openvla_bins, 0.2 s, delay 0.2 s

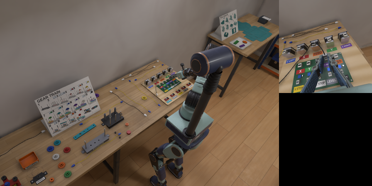R 305 -156 2046, -54 10 84, 74 -42 52, 16. Base. Camera 1384, 9 -70 -71

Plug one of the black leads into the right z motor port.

128 129 129 128 128 128 0 128 128 128
